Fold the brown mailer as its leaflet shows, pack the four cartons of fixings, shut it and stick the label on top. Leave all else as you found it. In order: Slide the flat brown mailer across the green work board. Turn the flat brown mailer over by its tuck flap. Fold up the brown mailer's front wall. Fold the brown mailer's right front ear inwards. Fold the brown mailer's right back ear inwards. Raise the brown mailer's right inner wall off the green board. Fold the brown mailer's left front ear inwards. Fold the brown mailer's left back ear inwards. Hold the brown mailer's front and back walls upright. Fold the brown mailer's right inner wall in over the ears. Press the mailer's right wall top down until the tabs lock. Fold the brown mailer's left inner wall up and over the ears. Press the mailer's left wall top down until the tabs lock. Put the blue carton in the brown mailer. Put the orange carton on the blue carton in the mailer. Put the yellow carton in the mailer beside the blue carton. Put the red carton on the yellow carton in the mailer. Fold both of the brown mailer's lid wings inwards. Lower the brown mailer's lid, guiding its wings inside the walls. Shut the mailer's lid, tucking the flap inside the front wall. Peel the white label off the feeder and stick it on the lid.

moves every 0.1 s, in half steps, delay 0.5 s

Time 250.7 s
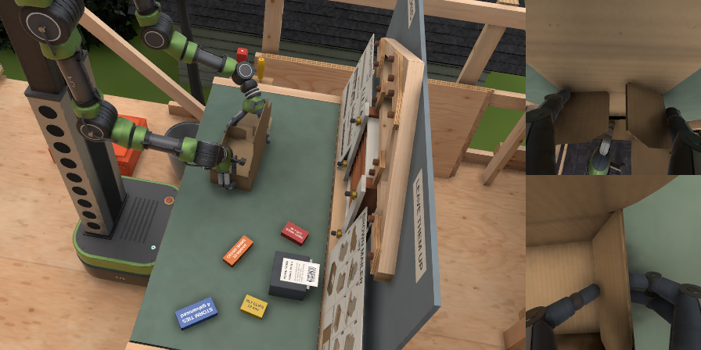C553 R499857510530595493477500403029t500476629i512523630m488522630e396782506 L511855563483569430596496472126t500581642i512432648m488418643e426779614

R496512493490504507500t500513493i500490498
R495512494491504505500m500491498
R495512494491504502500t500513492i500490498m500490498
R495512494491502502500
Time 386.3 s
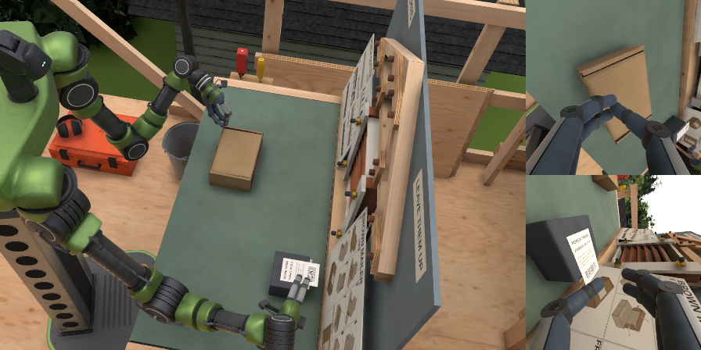C553 R552824397535526590509403524024t500479646i512520647m488520647e459822382 L489826552538588473572453449000t500504645i512496646m488494646e405844538

R533574546497492500500
R519546561
R513522569
R507508561
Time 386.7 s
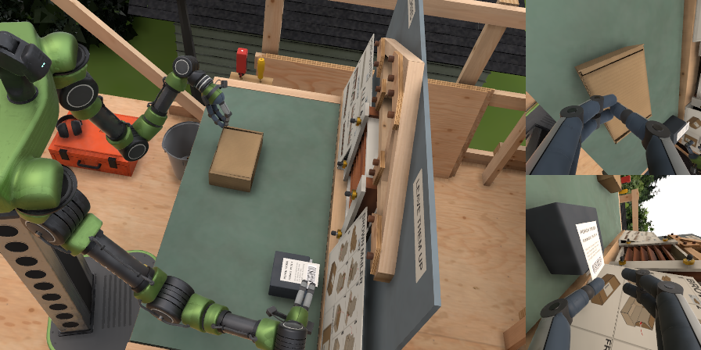C553 R560835397527525593507403524024t500479646i512520647m488520647e465815380 L489826552538588473572453449000t500504645i512496646m488494646e405844537

R505500547
R501498526
hold
hold
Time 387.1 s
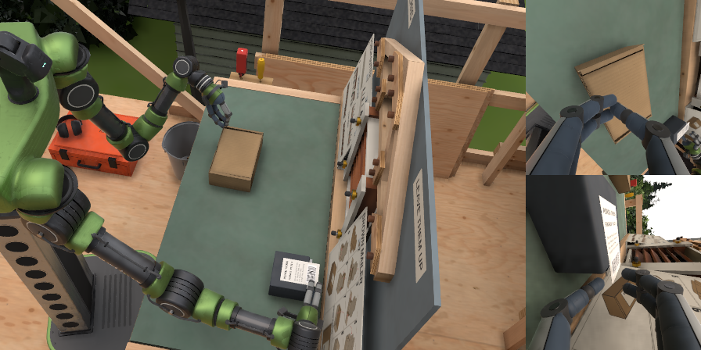C553 R564843407525526593507403525024t500479646i512520647m488520647e469812384 L489826552538588473572453449000t500504645i512496646m488494646e405844537

hold
hold
hold
R496498501t500506500i500495500m500494500
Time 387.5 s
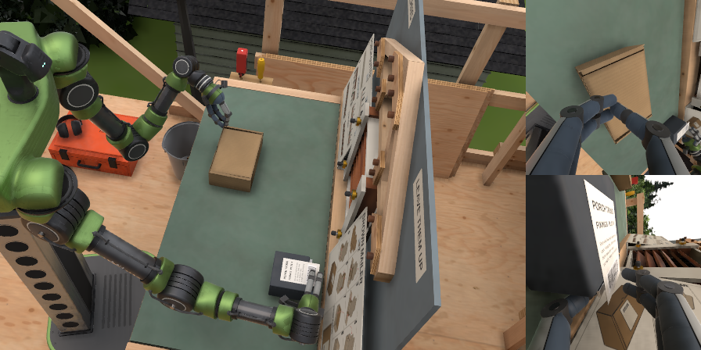C553 R565843411525526593507404525024t500479646i512520647m488520647e468813387 L489826552538588473572453449000t500504645i512496646m488494646e405844537

R496498504503500500500
Rt500506500i500494500
Rt500506500i500494500m500494500
Rt500506500i500494500m500494500
Rt500506500i500494500m500494500
Rt500506500i500494500m500494500
Rt500506500i500494500m500494500
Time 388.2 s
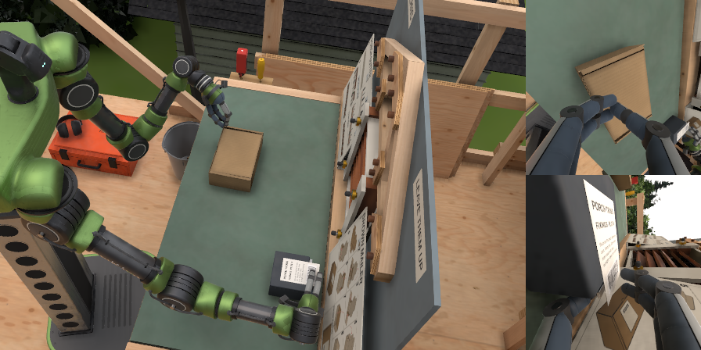C553 R565843412525526593507403525015t500483646i512516647m488516647e468813387 L489826552538588473572453449000t500504645i512496646m488494646e405844537

Rt500503499i500498499m500498499
R496496501499500499500t500505497i500496498m500496498
R496490501497500484500t500509495i500494496m500494496
R493482501495500470500m500493497
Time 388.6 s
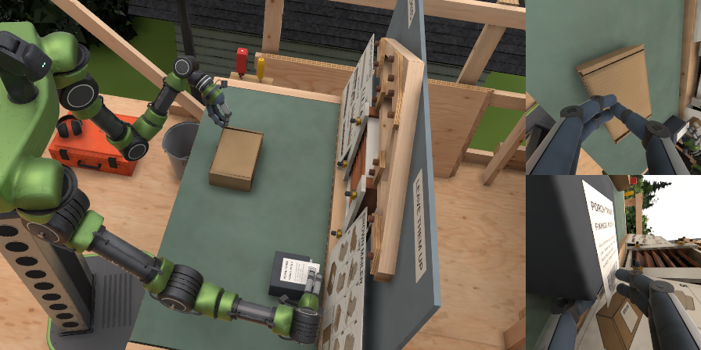C553 R565843412525525593507403524001t500491646i512509647m488509647e468813387 L489826552538588473572453449000t500504645i512496646m488494646e405844537

R490474501492500459500t500509496i500493497m500493497
R487468501493500456500
R484464501494500454500
R483460502494500454500t500507497
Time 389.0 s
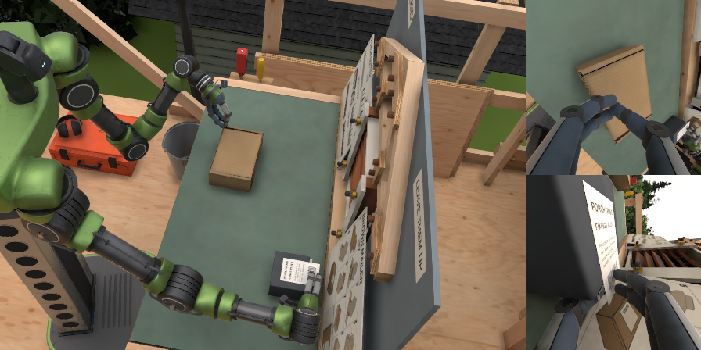C553 R565843412526525593506403525000t500492646i512507647m488508647e467814388 L489826552538588473572453449000t500504645i512496646m488494646e405844537

R480456505494500460500
R480454505495500467500
R480452505497500479500
R481452503500500492500
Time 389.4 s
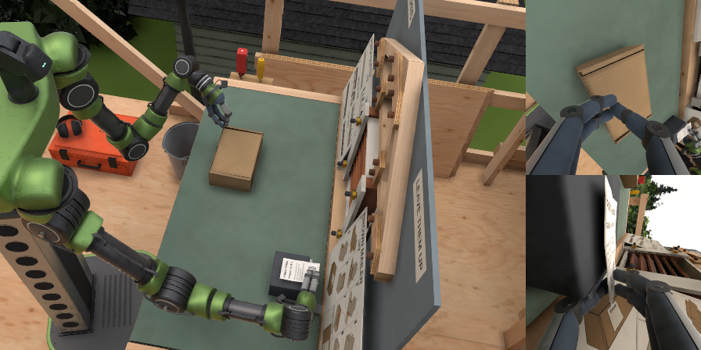C553 R564838412532522592480406529000t500494645i512507646m488507646e460823389 L489826552538588473572453449000t500504645i512496646m488494646e405844537

R483452502504500510500
R486452502504500523500
R490464501503500521500
R493480501
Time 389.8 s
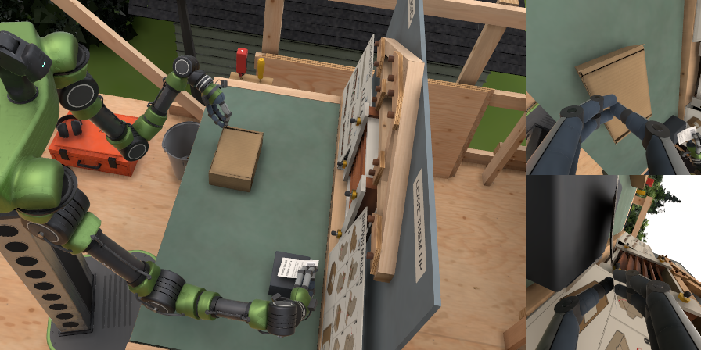C553 R561830413536518591462414532000t500494645i512507646m488507646e454829391 L489826552538588473572453449000t500504645i512496646m488494646e405844537

hold
hold
hold
R487498525501498499500
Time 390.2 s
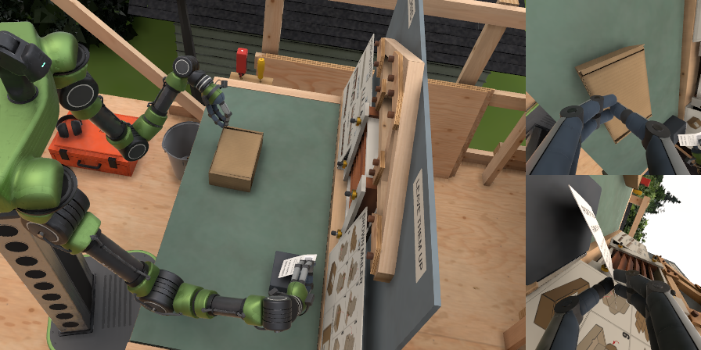C553 R558824413535519592468411531000t500494645i512507646m488507646e456827390 L489826552538588473572453449000t500504645i512496646m488494646e405844537

R474498552504498499500
R457500593506498497500
R444498617507498496500
R434498637506496495500
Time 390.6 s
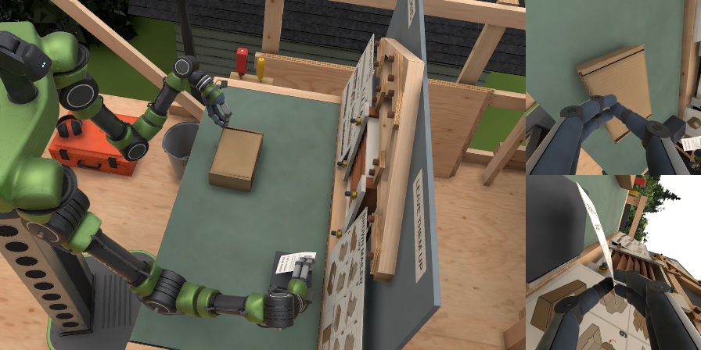C553 R558822413534520592471409531000t500494645i512507646m488507646e456826390 L489826552538588473572453449000t500504645i512496646m488494646e405844537

R433496641507496493500
R434496642509496495500
R433498641509496495500
R433498641509494495500
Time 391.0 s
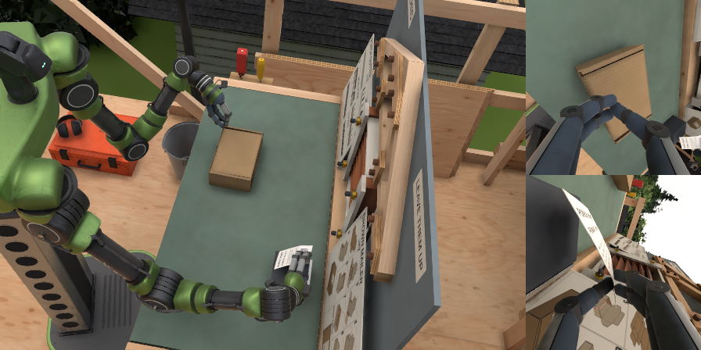C553 R554822423534518592470409528000t500494645i512507646m488507646e451832396 L489826552538588473572453449000t500504645i512496646m488494646e405844537

R433498641509494495500
R433498641507496496500
R433498641507496496500
R433498641509496495500
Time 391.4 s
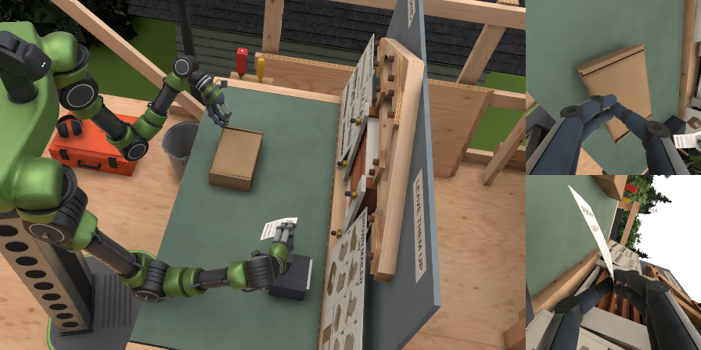C553 R541822451532512594466409523000t500494645i512507646m488507646e441839406 L489826552538588473572453449000t500504645i512496646m488494646e405844537

R433498641509496495500
R434498639509496495500
R434496639509496495500
R434498639509496495500
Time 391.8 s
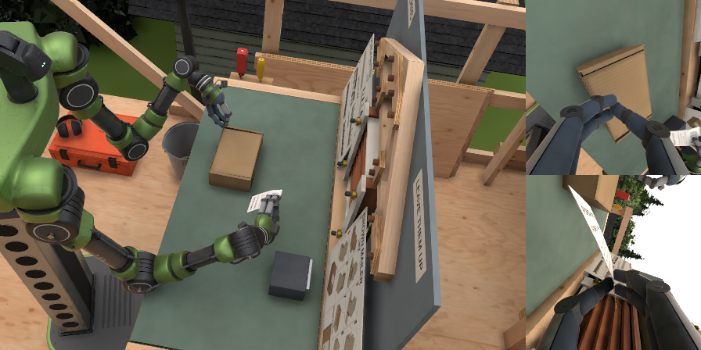C553 R530822476530507595463409519000t500494645i512507646m488507646e432843414 L489826552538588473572453449000t500504645i512496646m488494646e405844537

R433500638507496496500
R438504628507496493500t500506497m500493497
R446508613506496492500
R462518577506496489500
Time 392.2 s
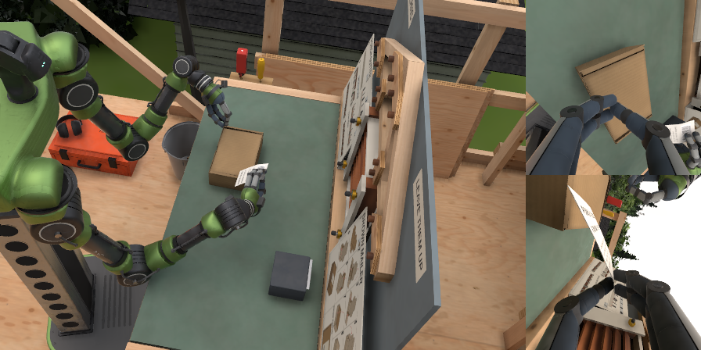C553 R519821501528501596460409513000t500494645i512507646m488507646e425845420 L489826552538588473572453449000t500504645i512496646m488494646e405844537

R478522541503498489500
R492526512502500490500
R499524501499500493500
R501524499
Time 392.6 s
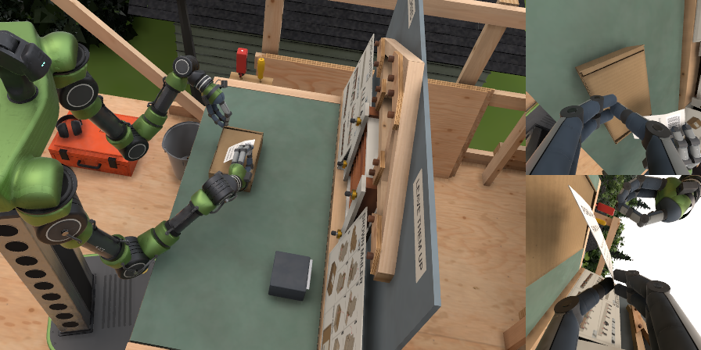C553 R508822524526496597457410508000t500494645i512507646m488507646e422845426 L489827552538588473572453449000t500504645i512496646m488494646e405844537

R503522497496502498500
R504522496489506502500
R504520496483510505500
R506518497474514507500
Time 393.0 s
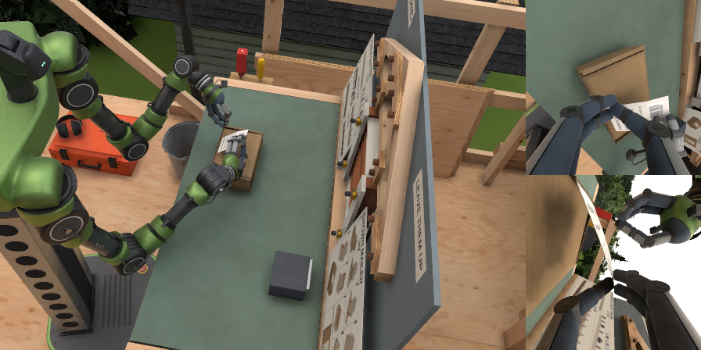C553 R506826530525494597451413507000t500494645i512507646m488507646e420845427 L489826552538588473572453449000t500504645i512496646m488494646e405844537

R506518497470518508500
R506514497468520510500
R504512499468520510500
R501508499470520508500
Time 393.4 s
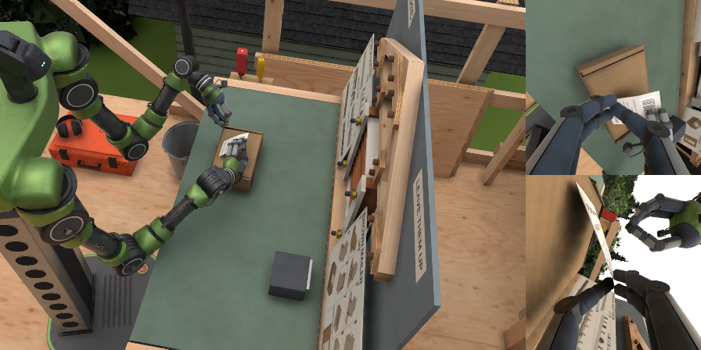C553 R506830530527498596452413511000t500494645i512507646m488507646e420845427 L489827552538588473572453449000t500504645i512496646m488494646e405844537

R501504499474516507500
R499502499483512505500
R499500499
hold
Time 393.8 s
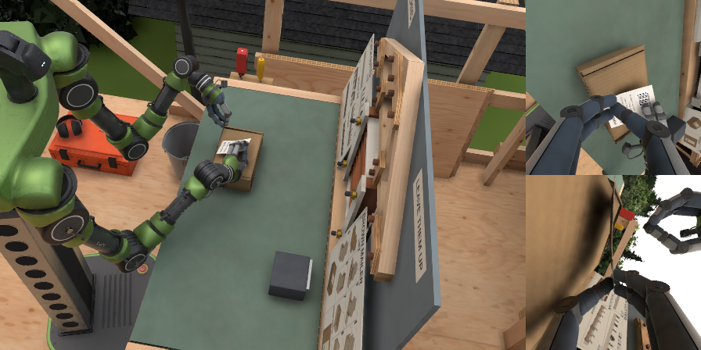C553 R508834530537518591459415534000t500494645i512507646m488507646e422844431 L489827552538588473572453449000t500504645i512496646m488494646e405844537

hold
hold
hold
L499504484
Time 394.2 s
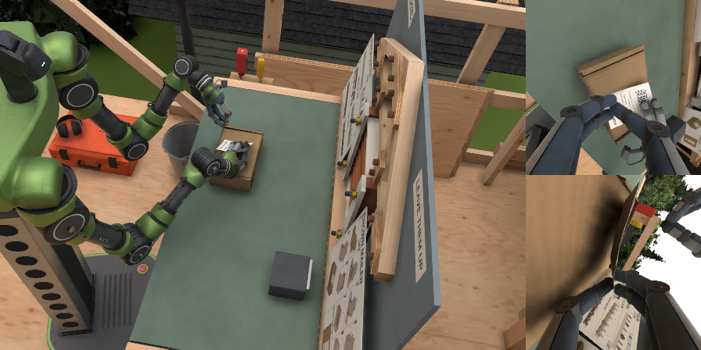C553 R508835530543530585465418546000t500494645i512507646m488507646e423842435 L489827552538588473572453449000t500504645i512496646m488494646e405844537

L500512467
L506528438
L509540420
L508538428
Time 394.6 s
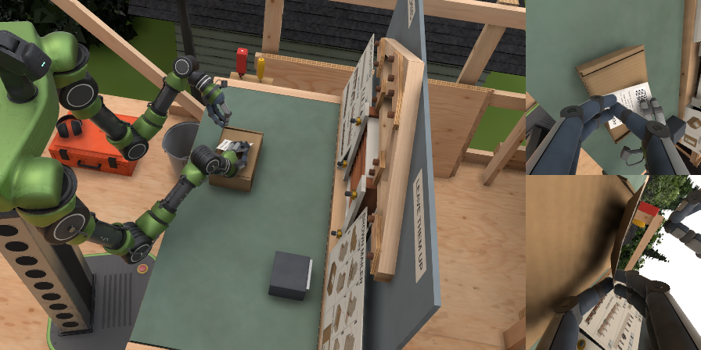C553 R508835530544530585465419547000t500494645i512507646m488507646e423842435 L489826552538588473572453449000t500504645i512496646m488494646e405844537

Rt500505498i500493497 L507530454
L504522475
L504520480
R500498497 L505516482
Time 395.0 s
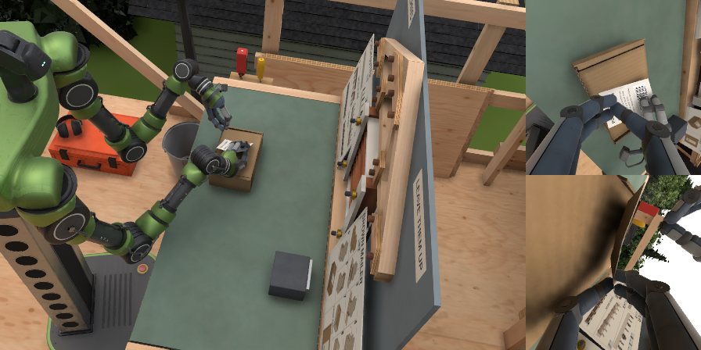C553 R508835530544530585465419547000t500494645i512507646m488507646e423842435 L490830546538588473572453449000t500504645i512496646m488494646e402846532

R502498496 L502516482
L501514483
L499512484
hold
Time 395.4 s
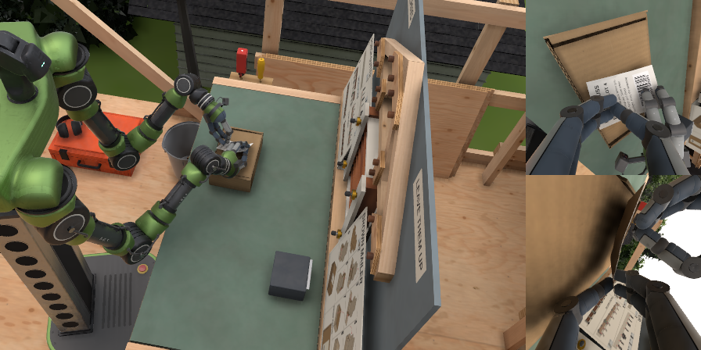C553 R508835530544530585465419547000t500493645i512507646m488507646e423842435 L492836537538588473572453449000t500504645i512496646m488494646e398848528

hold
L500500497
hold
hold
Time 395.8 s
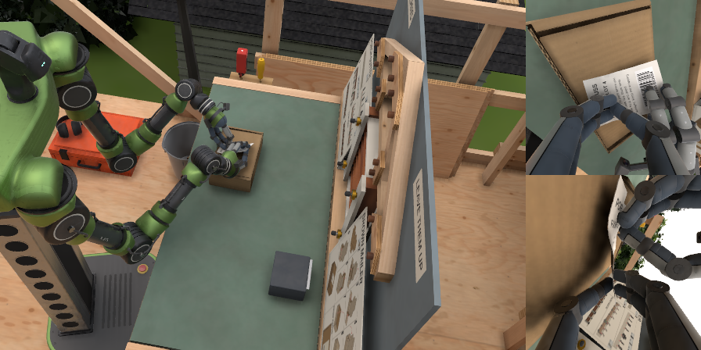C553 R509835529543530585465419547000t500493645i512507646m488507646e424842435 L492838535538588473572453449000t500504645i512496646m488494646e397848526

hold
hold
R499498496
hold
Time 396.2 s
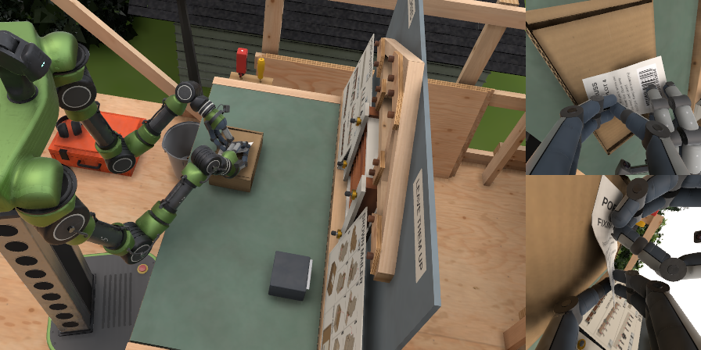C553 R509835529544530585465419547000t500493645i512507646m488506646e424842435 L492839534538588473572453449000t500504645i512496646m488494646e396848526

hold
R497498497
hold
hold
L494500503
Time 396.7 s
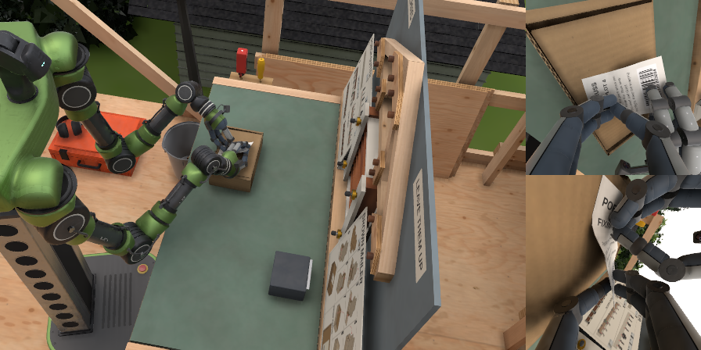C553 R509835529543530585465419547000t500493645i512507646m488506646e423842435 L492839534538588473572453449000t500504645i512496646m488494646e396848526

L490502507
L488508508
L490512507
L493516504
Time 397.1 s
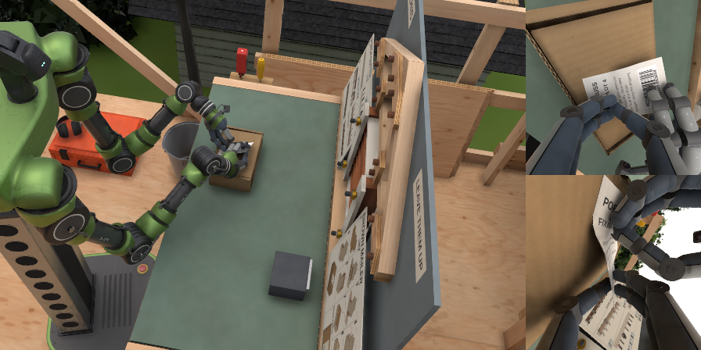C553 R509835529544530585465419547000t500493645i512507646m488506646e423842435 L493839534538588473572453449000t500504645i512496646m488494646e396848526

L497516503
L499512499
Rt500506498i500495498m500496499 Lt500497499
R500498497t500502499i500498499m500499499
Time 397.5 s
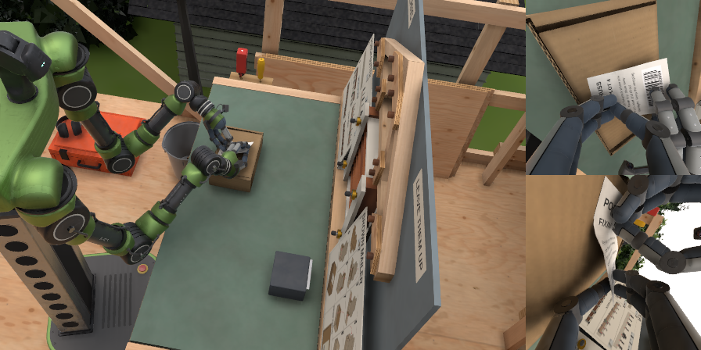C553 R509835529544530585465419547000t500493645i512507646m488506646e423842435 L491840536538588473572453449000t500504645i512496646m488495645e395848526

R500496497t500499500i500501500m500501500 L501508499
R500494497t500498500i500502500m500502500 Lt500497499
R500492497t500500499i500501500m500501500 Li500499500
R500490497500500503500t500499500i500502500m500502500
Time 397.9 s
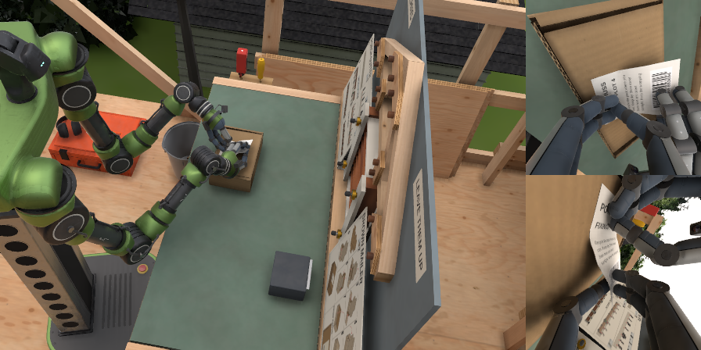C553 R509835529544530585465419547000t500492645i512507646m488506646e423842435 L491841536539588473572453449000t500505645i512499645m488497644e394849525

R501490499t500497500i500504500m500504500
R501490499501500504500t500487499i500512500m500514500
R503490497501500504500t500485499i500512500m500512500 Lt500498499i500498501
R506492495501500507500t500486499m500510501
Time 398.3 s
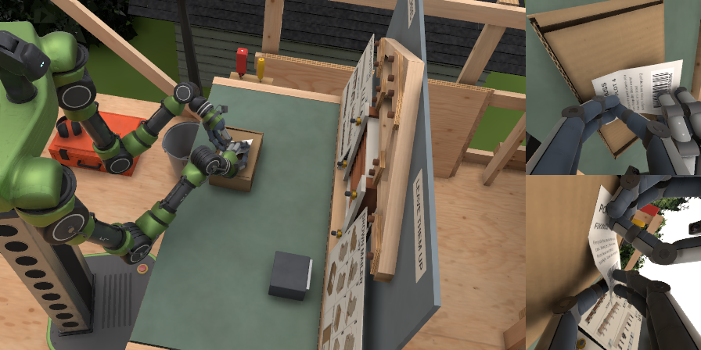C553 R509835529543530585465419547001t500490646i512508646m488507646e424842435 L491842536539588473572453449000t500505645i512499645m488497644e394849525

R507494493t500491500
R509496495503500506500t500495500
R510498493501500504500t500498500
R515498492501500504500t500501500
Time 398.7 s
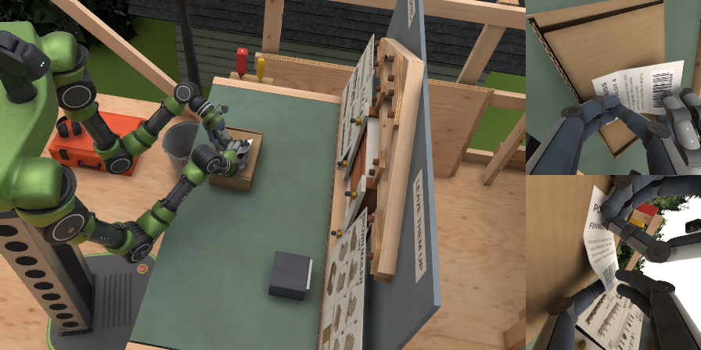C553 R509834529542531585468418547023t500478645i512518646m488518646e425841436 L491842536539588473572453449000t500506645i512499645m488497644e394849525

R520498490501500504500t500502500 Lt500498499
R528494486501500504500t500503500 Li500497501
R529494485501500507500t500503500
R538488482501500507500t500503501 L497506497t500498499
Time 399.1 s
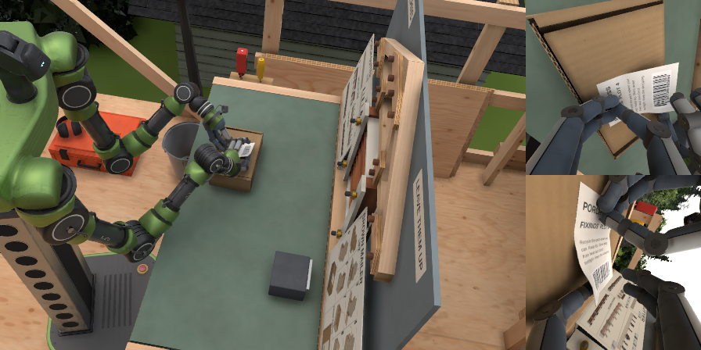C553 R510833529541532585470416546032t500472645i512521646m488521647e426841436 L491842536539588473572453449000t500506645i512499645m488497644e394849525

R544486477501500507500t500503501
R540478464501500507500 Lt500491495i500503499m500502499
R533474449t500502500 Lt500484491i500509496m500508497
R518478457 Lt500481489i500512494m500510495
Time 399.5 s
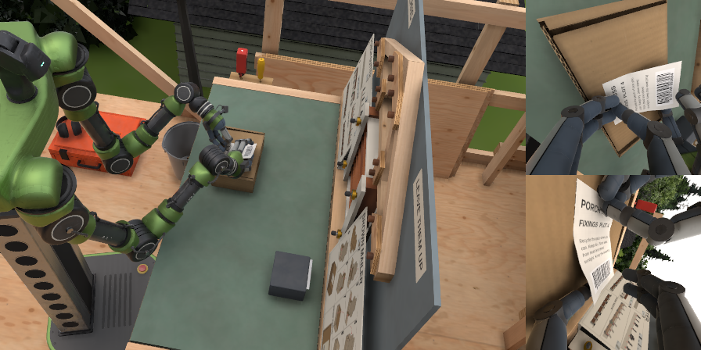C553 R514833527540533586473415545029t500475645i512521646m488521647e429839437 L491842536539588473572453449000t500506645i512499644m488497644e394849525

Lt500482490
R500494492
Lt500483491
hold
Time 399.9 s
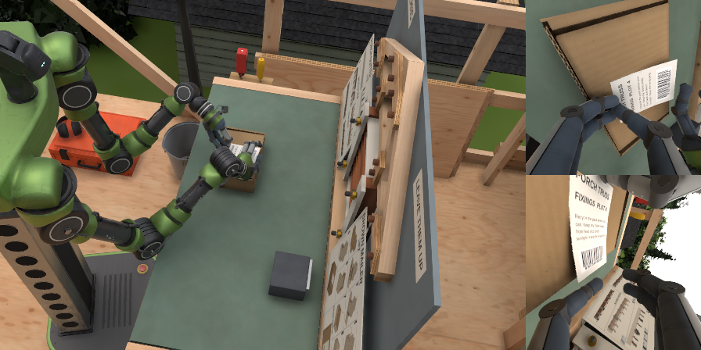C553 R521830522539534586477414545026t500477646i512521646m488521647e434837436 L491842536539588473572453449000t500504644i512499644m488498644e394849525

R497498494500498497500t500496500i500504501m500504500 L500502497501498501500t500487493i500508496m500506497
R491496478495490491500t500488500i500513501m500513500 L503494495504494507500t500493496i500503499m500501499
R483492454488480481500t500480500i500521501m500520500 L507484493506490513500t500506500i500492502m500493502
R471484416476466465500t500481500i500519500m500519500 L515476489512486522500t500514502i500485503m500487503
R460480383467454451500 L521470487515482529500t500514502i500485502m500488503
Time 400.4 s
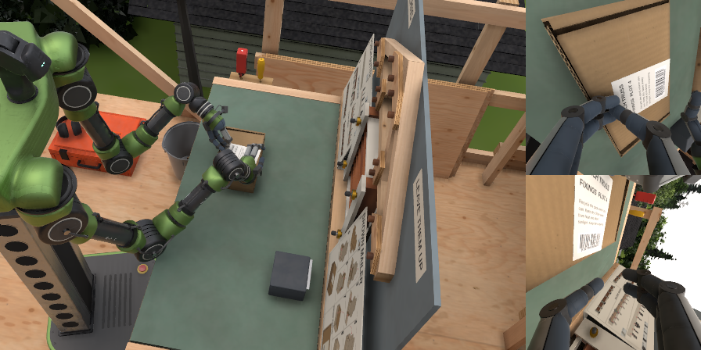C553 R522829519539534586477414545026t500478646i512521646m488521647e435837436 L491842536538588473572453449000t500502643i512500644m488499644e394849525

R451476364458446444500 L524474484519478536500i500490502m500491502
R447474360454444442500 L526482484521476538500t500504501
R448472361448446442500 L525492486521476538500i500499500m500499500
R448474367446452443500 L523500487519478536500t500499500
